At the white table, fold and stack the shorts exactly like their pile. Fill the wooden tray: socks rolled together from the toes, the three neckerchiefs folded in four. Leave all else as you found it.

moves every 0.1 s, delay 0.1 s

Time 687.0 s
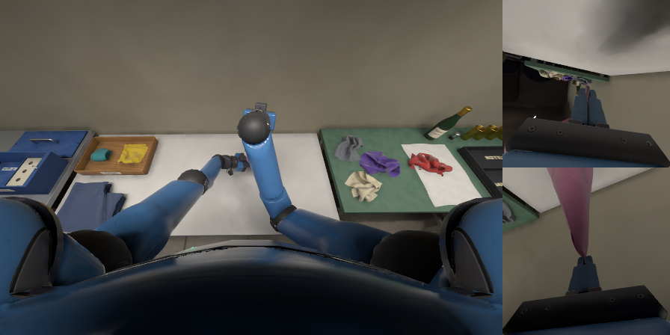C560 R511605364515556581402500518002e528637280 L510704374590538522477500597006e452625305 E500560

hold
hold
hold
hold
hold
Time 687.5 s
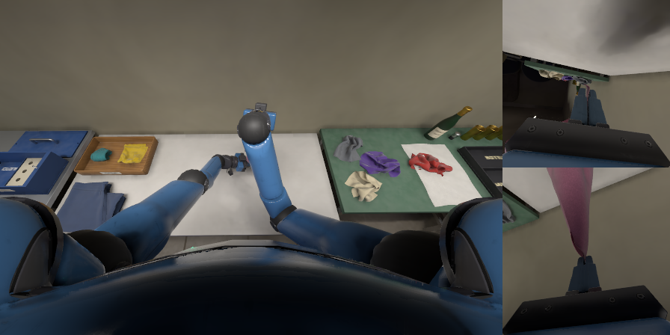C560 R511605364515556581402500518002e528637280 L510703374590538522477500597006e452625305 E500560

hold
hold
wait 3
R501500499500500502500 L499501501502499502500
R502500499499500505500 L498501501503499504500
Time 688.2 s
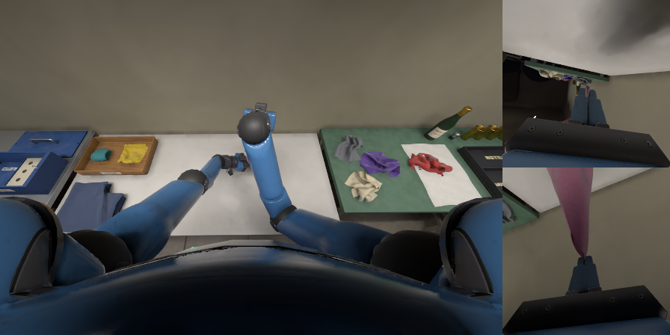C560 R511605364514556581402499518002e528638280 L510704375590538522476499597006e452627302 E500560

R504499499498500506500 L496500498503499505500
R505499498498500506500 L493498499504498505500
R506500498499500506500 L490499498504498505500
R508501497499501506500 L488498498504498505500
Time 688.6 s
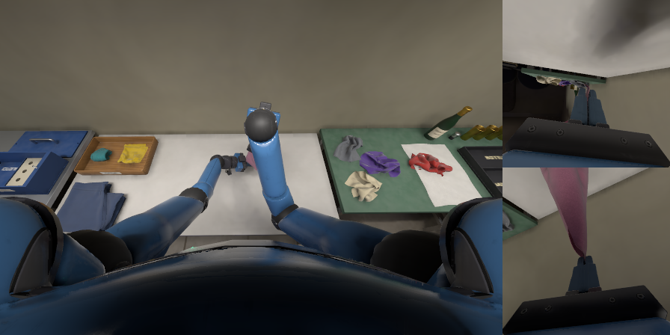C560 R513605364509559580402490518002e530637281 L507704374586544526475492596006e451636291 E500560

R509502497498501505500 L487498497504498505500
R510502497498500505500 L485497497503498505500
R511502497498500506500 L483496497503498505500
R513503496498500506500 L482496497504498505500
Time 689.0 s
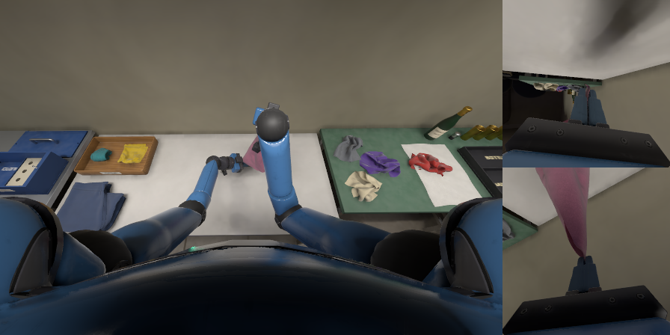C560 R517605363505562578403484519002e533638282 L501702373582549531473486595006e449640284 E500560

R513504496499501506500 L482495496504498505500
R513504496499501506500 L481494496504498506500
R514505496499500506500 L480493496503498505500
R514507495498500505500 L480492496503499505500
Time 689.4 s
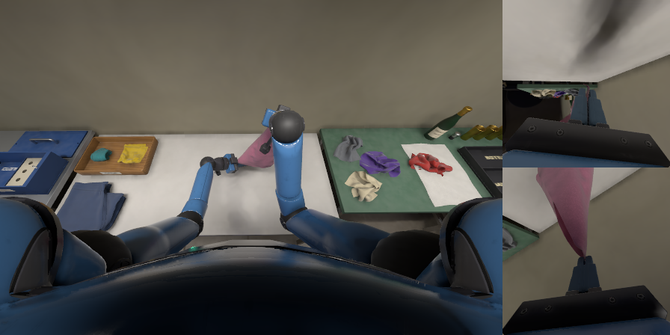C560 R523608361499564577406474521002e539640280 L492700371576554537471477593006e447644274 E500560

R514507495498501505500 L480492496504499505500
R513508496498501506500 L480491496504498505500
R513508496499500506500 L480490495503498505500
R512508495499500506500 L482490494503498505500
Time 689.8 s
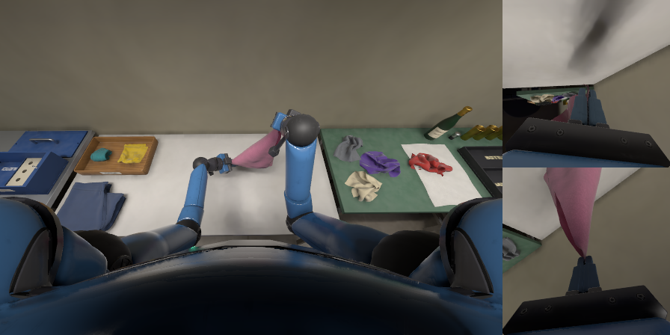C560 R528611359495566575408468522002e543642278 L484696370571557541471471591006e446646268 E500560

R512509495498500506500 L483490495504498505500
R511509495498501506500 L483489495504499505500
R510510495499501505500 L484489495503499505500
R509510496499500505500 L485490495503498505500
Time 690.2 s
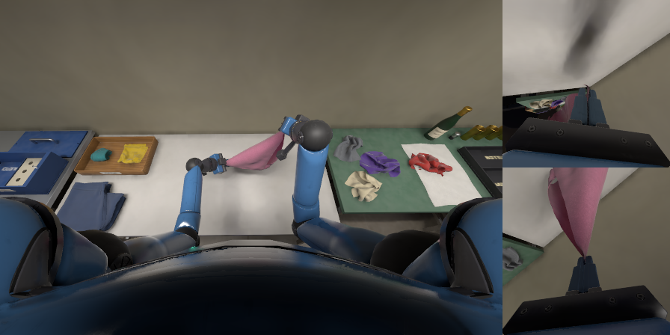C560 R534615357489567574412460524002e548644273 L475691367565560546472463588006e445648261 E500560

R508509496498500506500 L487491495504498505500
R508508495498500506500 L489491495504498505500
R507508495499501506500 L490491495503498506500
R506507495499501506500 L491491495503498505500
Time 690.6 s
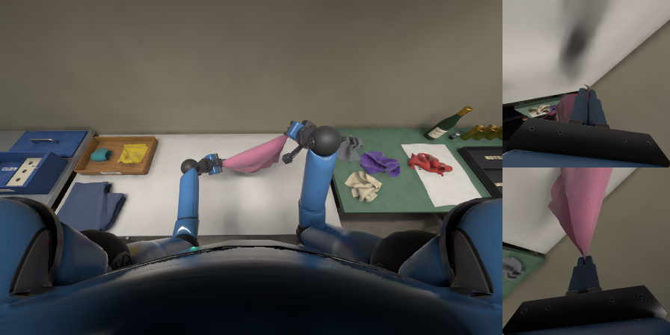C560 R537619355484567572416452525002e552646268 L470687365558563551472456585006e445649255 E500560

R506507495498500505500 L491492495504499505500
R506508495498500505500 L491493495504499505500
R506511495499501505500 L492494494503498505500
R506512495499501505500 L492494493503498505500
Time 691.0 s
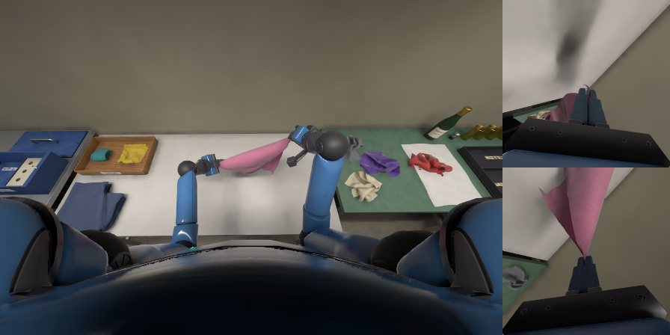C560 R540623353479567571420446527002e554647263 L466684363552565556474450582006e446649250 E500560

R507513494499500506500 L492493492504499505500
R507514493499500506500 L491493492503499505500
R507516493498500505500 L491493492503498504500
R507517494498501505500 L491493491503498504500
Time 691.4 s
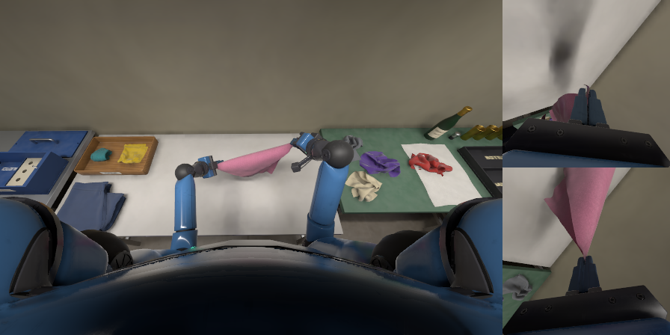C560 R543630350473567569425441528002e555649255 L462681359546565560476444579006e446650245 E500560

R506518494499501505500 L491493490504498505500
R506520494499500505500 L491493490504499505500
R506521493499500505500 L492492490503499505500
R506521493498501505500 L492492490503498505500
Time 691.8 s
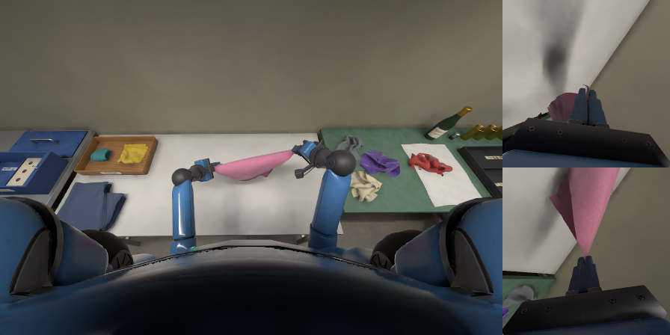C560 R545637348469566568429436529002e555649248 L459678355541565564478438576006e447650240 E500560

R506521494498501505500 L493492489503498505500
R505521495499500506500 L494492490503499505500
R504522494499500506500 L495492490503499504500
R503522494498501505500 L495492490504498504500
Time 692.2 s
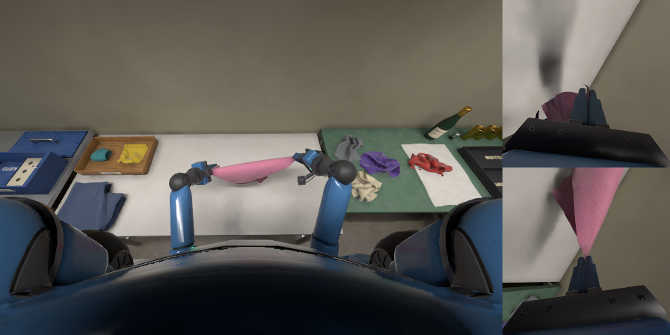C560 R547647345463565567435431531002e554650240 L456675351534565568482434573006e448649234 E500560

R503521495498501505500 L495493490504498505500
R503520495499500505500 L496494490503499505500
R502519495499500505500 L497494491503499505500
R501519495498501505500 L497494491503498505500
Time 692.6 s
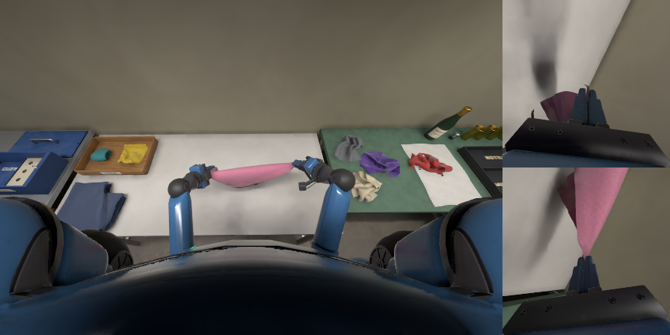C560 R549657343458563566441426533002e551649233 L454672346527563573485428568006e449648225 E500560

R501517496498501505500 L498494492504498504500
R501515496499500505500 L499495493504498504500
R501514497499500505500 L499496494503499505500
R500512497498501505500 L499496494503499505500
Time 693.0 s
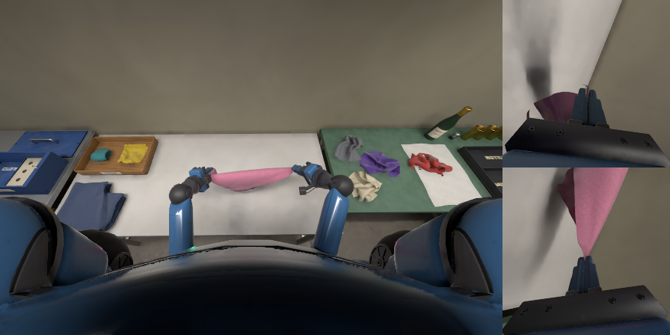C560 R549664341454561565448423535002e550649231 L453670343520561576489424564006e449646220 E500560

R500510497498501506500 L499497495503498505500
R500508498499500506500 L500498496503498505500
R500505499499500505500 L500498498504499505500
R500503499499501504500 L500499498503499504500
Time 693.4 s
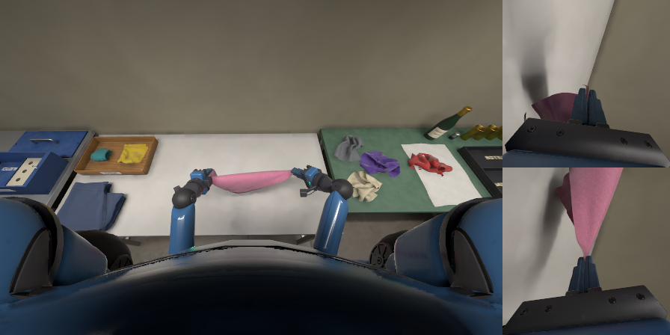C560 R549668340449558564454419537002e549649231 L453668341514558580494420560006e448645215 E500560

R500501499499500503500 L500499499502499502500
hold
R500500500
hold
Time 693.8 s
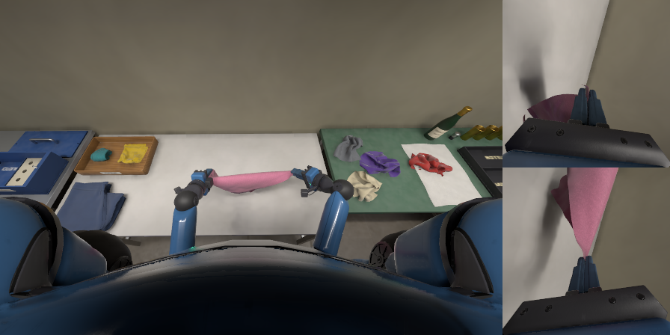C560 R549668340448557563457418538002e549649231 L453668341512557581494419558006e447645214 E500560

hold
hold
hold
hold
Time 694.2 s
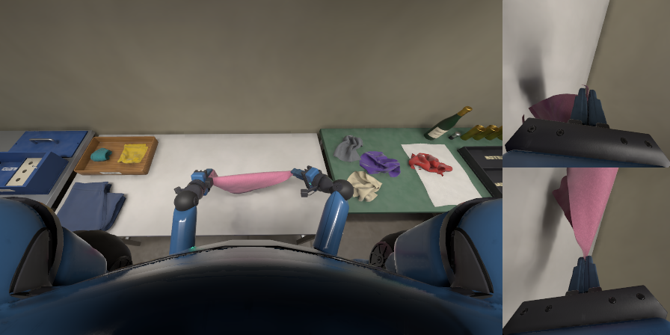C560 R549668340448557563457418538002e549649231 L453668341512557581494419558006e447645214 E500560

hold
hold
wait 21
R500501500500501500500 L500501500
R500503500500501499500 L500503500499500500500
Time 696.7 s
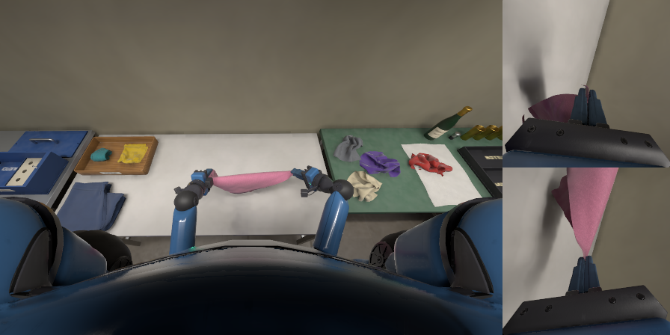C560 R549668340448557563457418538002e549649231 L453668341512557581494419558006e447645214 E500560

R500506500500501498500 L500506500
R500508500501501498500 L500508500
R500509501 L500509500
R500510501500501499500 L500510501499500501500
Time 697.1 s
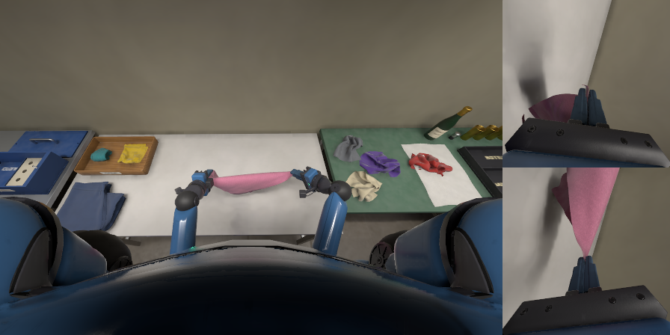C560 R549671340450558564455419538002e549648229 L453671341512558581494419559006e447645214 E500560

R500511501500501498500 L500511501
R500512501501501498500 L500512501
R500511501 L500511501
R500510501500501499500 L500510501499500500500
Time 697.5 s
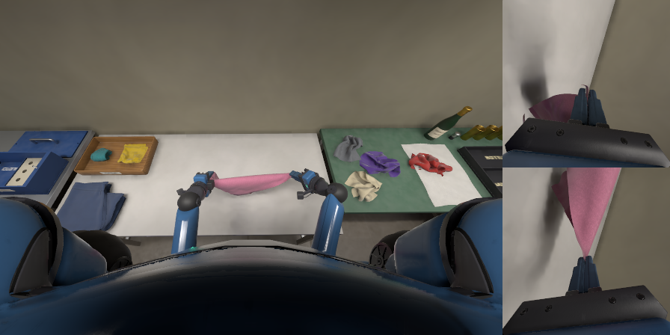C560 R549676341452559565454420538002e549648228 L453676342511559580495420560006e447645215 E500560

R501509502 L500508502
R501508504500500499500 L500508504499500500500
R500507507500500499500 L500508506
R500507508 L500507508499500500500
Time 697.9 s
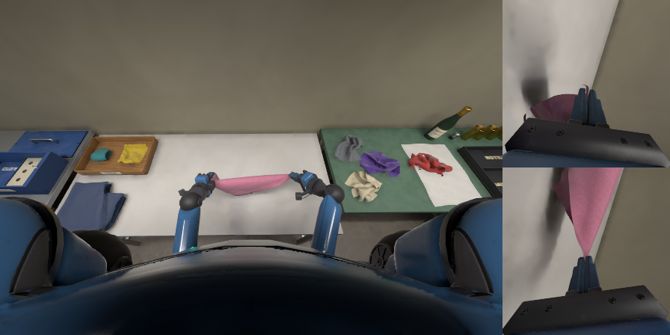C560 R549680342453560565453421538002e550648229 L453680343511560579495421561006e447646217 E500560

R500506510499500500500 L500507510
R500507511 L500507511499500500500
R500507511 L501507511
R500508511499500499500 L501507511499500500500
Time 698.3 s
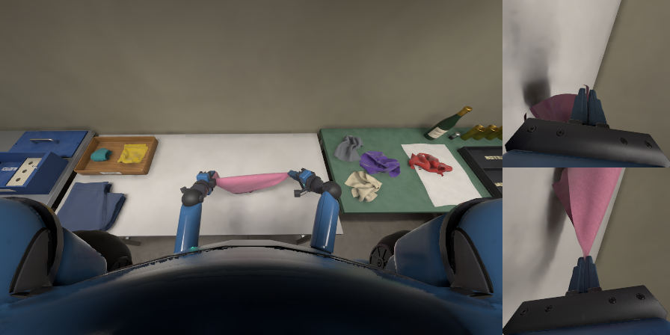C560 R549684347453560565453421539002e551649234 L453683347511561579495421562006e447647222 E500560

R500507511 L500508511
R501507511 L500508511499500500500
R501508511 L500508511
R500508511 L500507511
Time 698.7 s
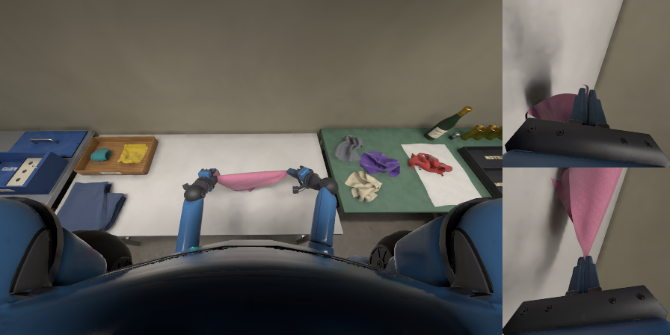C560 R549687352454561564452422540002e553649238 L453687352511562578495422563006e447648228 E500560

R500508512499500499500 L500508511499501500500
R500508512 L500508512
R500509512 L499509512499500500500
R501509512 L500509512
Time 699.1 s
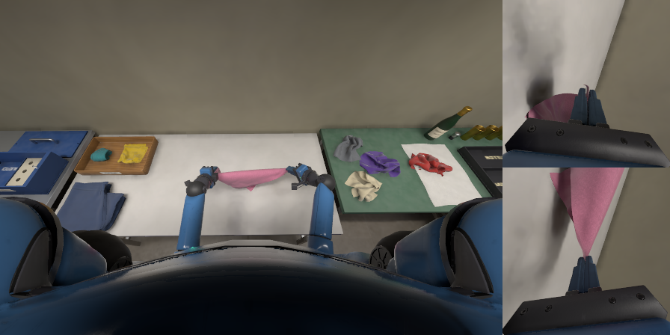C560 R549691357454562563451423541002e555650244 L453691358512563577496423563006e447649233 E500560

R501510512499501499500 L500510512499500500500
R500511512 L500511513
R500512513 L500512513499500501500
R500512513 L500512513
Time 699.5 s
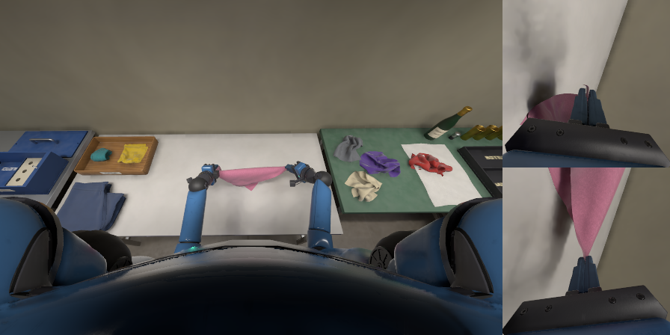C560 R549696363455563563451423541002e556649250 L453696364512564576496424564006e447650240 E500560

R501513513 L500513513
R501513513 L500513512
R500513512499500499500 L500513512499500500500
R500513512 L500513512
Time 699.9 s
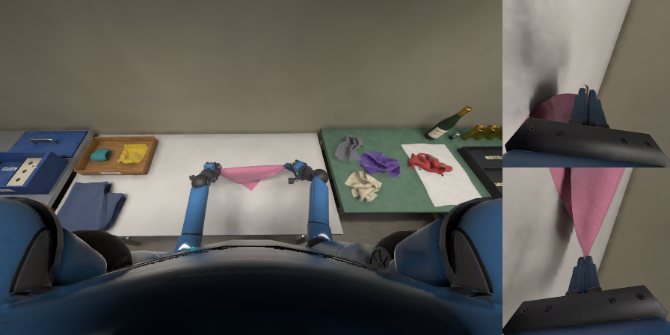C560 R549702368455563563451423541002e558649256 L453702369511564576496424565006e447650247 E500560

R500512512 L500512512
R500512511 L500512511499500500500
R501512511499500500500 L500512510
R501512511 L500512511
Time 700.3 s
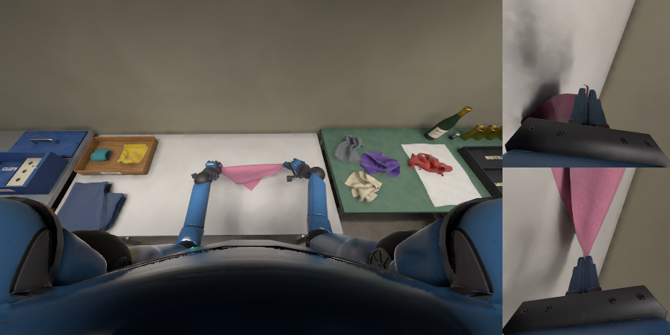C560 R549707374455564562450424542002e559647263 L453707374511565575496425566006e447649254 E500560

R500512511 L500513511
R500513511 L500513511
R501514511 L500513511499500500500
R501513511 L500513511
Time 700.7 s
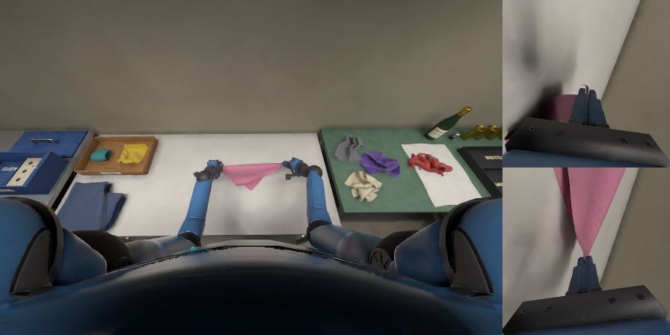C560 R549713379455564562450424542002e560645271 L453713379511566575496425566006e447648261 E500560

R500513510499500499500 L500512511
R500512510 L500512510
R500511510 L500512509
R500510509 L500510508499500500500
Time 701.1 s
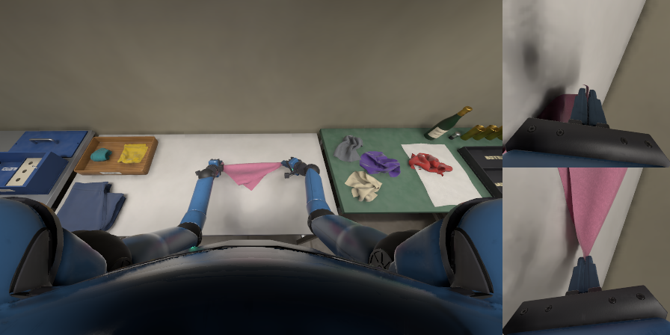C560 R549719383455565561450425543002e562641280 L453719384511566574496426567006e447646269 E500560

R500509507 L500508507
R500507505 L500507505
R500505503 L500505503
R501503502499500499500 L500502502
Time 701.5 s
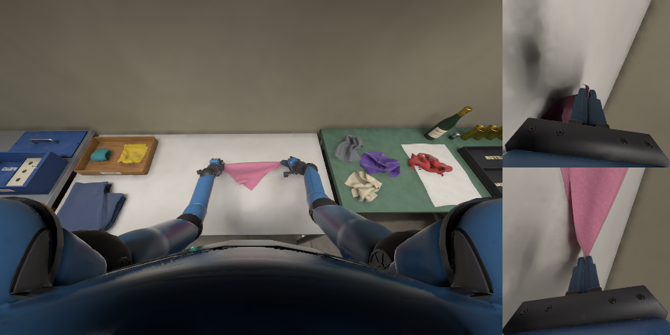C560 R549723386455565561450425543002e563638287 L453723387511567574496426567006e447644274 E500560

R501501501 L500501501
L500500500499500500500
hold
hold
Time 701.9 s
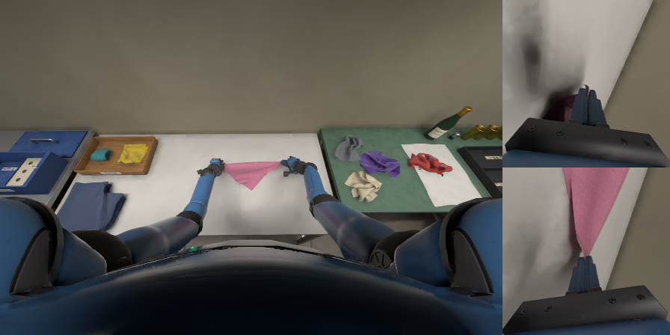C560 R549723387456566561449426544002e563637288 L453723388511567573496427568006e447644275 E500560

hold
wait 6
L499501500500500500503
L499501500500500500510
L499501500
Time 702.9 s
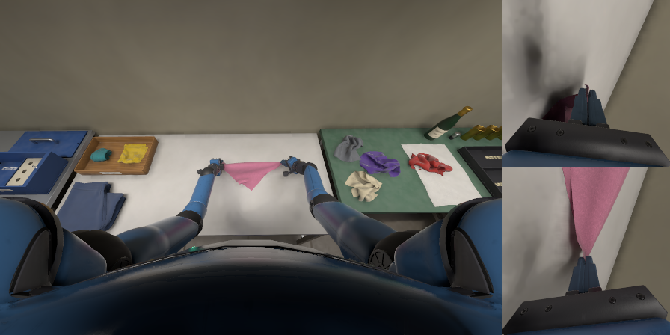C560 R549723387456566561449426544002e563637288 L453724388511567573496427568012e447644276 E500560

L499501500500500500513
L498501500
L497501500
L495500499
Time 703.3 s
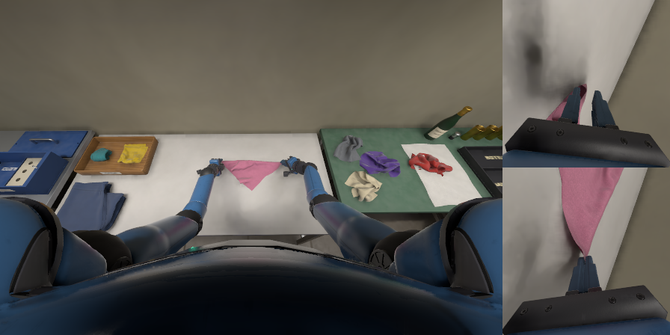C560 R549723387456566561449426544002e563637288 L452724388511567573496427568025e446643276 E500560

L492499499
L488499499
L485498498
L485497497
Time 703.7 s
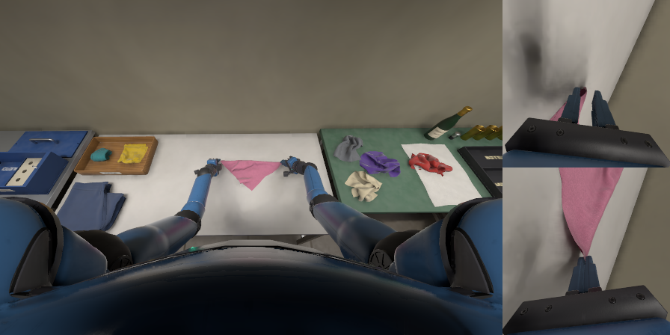C560 R549723387456566561449426544002e563637288 L447724387511567573496427568025e445644275 E500560

L485497497
L489497497
L493497496500500500503
L498496495497501500500
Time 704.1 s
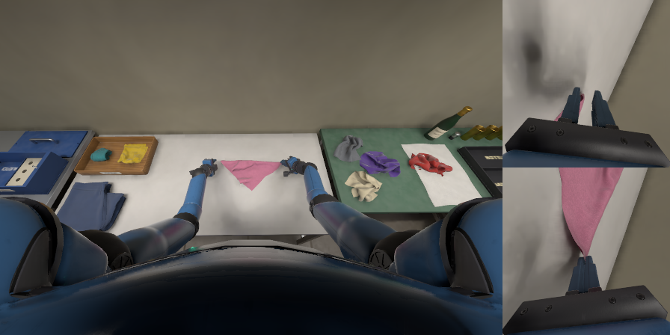C560 R549723387456566561449426544002e563637288 L442723386511567573496427568025e443644273 E500560

L501493493494501499504
L504491491492501498500
L507490488491501498500
L509487486491501499500
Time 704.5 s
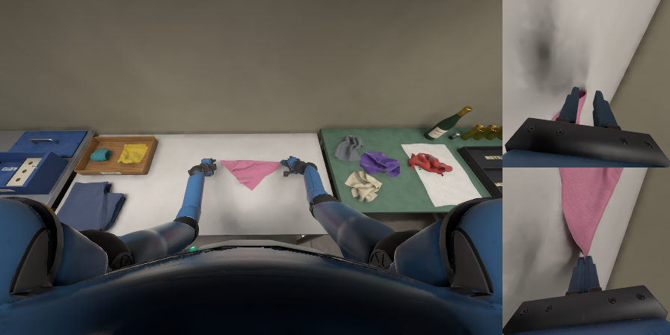C560 R549723387456566561449426544002e563637288 L444719382514575565495435576029e444646270 E500560

L510486485492502499504
L512487483492502498500
L513487483491501498500
L514488483491501498500
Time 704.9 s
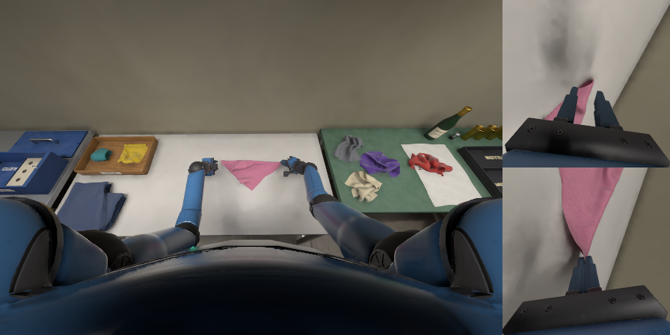C560 R549723387456566561449426544002e563637288 L449713375517582554496445584033e445647265 E500560

L515489484492501498503
L516493484492501498500
L515496485492502499500
L516498486492501500500
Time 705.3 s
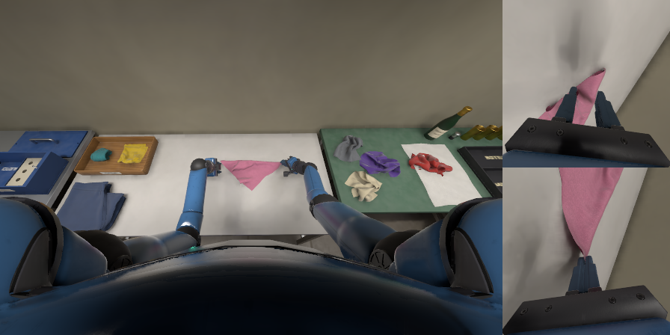C560 R549723387456566561449426544002e563637288 L455710368519587545496455589036e446647263 E500560

L518501487493500501500
L521503487493501502500
L524505486493501502500
L527506485494500502500
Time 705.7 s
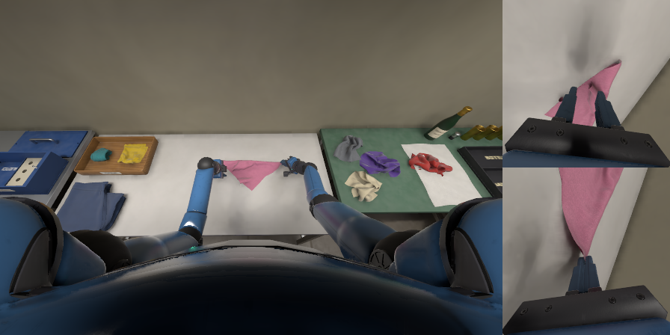C560 R549723387456566561449426544002e563637288 L465711362517592534498466594036e448647263 E500560

L529508484494500502500
L530509485494500501500
L530509486493500501500
L531510485493501502500
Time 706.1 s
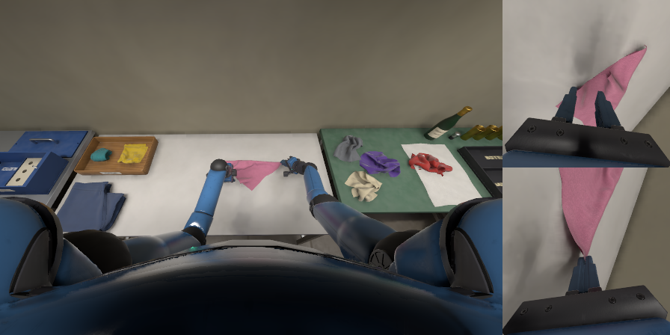C560 R549723387456566561449426544002e563637288 L478715355515596525498475597036e451647263 E500560

L531510486494501502500
L529510487494500502500
L528509488493500502500
L525508488493501502500
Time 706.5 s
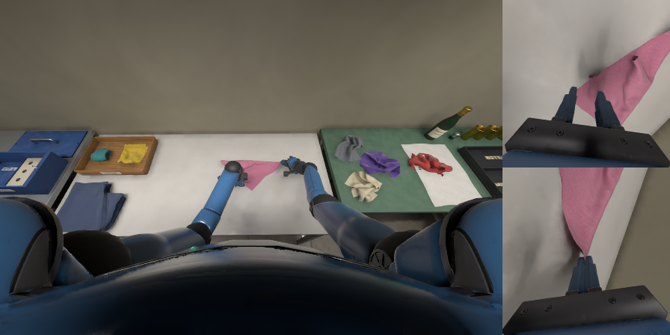C560 R549723387456566561449426544002e563637288 L489719350512598517500483599036e454646266 E500560

L523507490494501501500
L519507492494500501500
L516505494493500502500
L511504495493500502500
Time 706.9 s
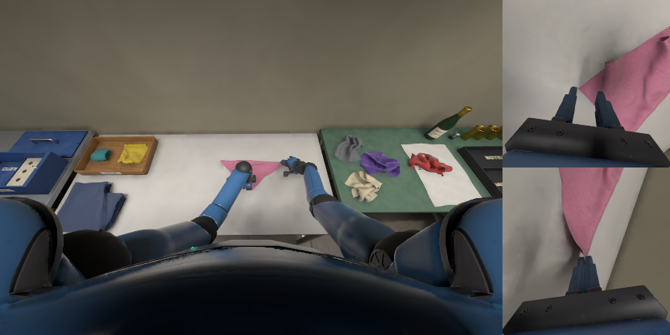C560 R549723387456566561449426544002e563637288 L499723345508599506501494600036e461644273 E500560

L507502497494500502500
L504501499
L501500500499500500500
hold
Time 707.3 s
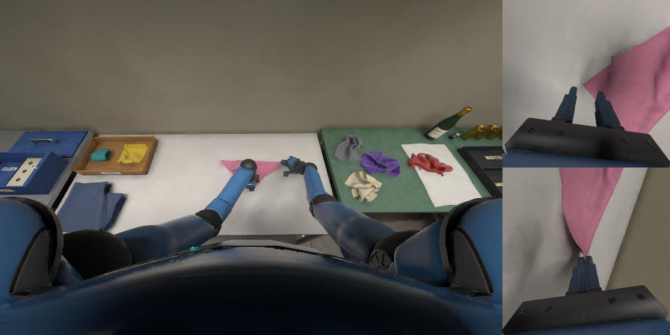C560 R549723387456566561449426544002e563637288 L501723345507600500501500600036e463642276 E500560

L500499499
hold
L500502500
L499505500500499500500
